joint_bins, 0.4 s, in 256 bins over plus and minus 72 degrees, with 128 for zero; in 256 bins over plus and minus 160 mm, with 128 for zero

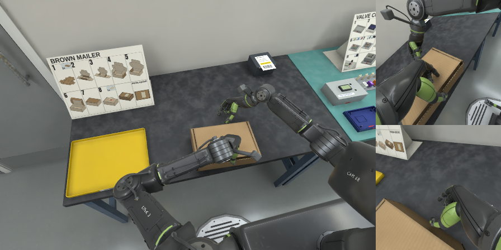R joints 50 21 -44 69 66 -66 37, 578 -47 60, -34 59 -73, 94 13 -32, 34, tips 14 13 124, 15 80 125, 6 44 74, -10 40 66, -21 40 60. L joints 54 31 -71 125 43 -75 58, 365 -20 104, -16 -18 -97, -84 54 4, 32, tips 15 -14 125, 15 -78 125, 6 -43 74, -10 -41 66, -21 -39 59. Torso joints 464. Base. Camera 76 234 848, 53 -12 -84, -23 -97 -1

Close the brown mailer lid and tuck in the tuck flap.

128 128 128 128 128 128 128 90 128 128 128 128 128 128 128 128 128 128 128 128 128 128 128 127 128 128 128 127 129 128 86 128 128 128 128 126 128 128 128 128 128 128 128 128 128 128 128 128 128 128
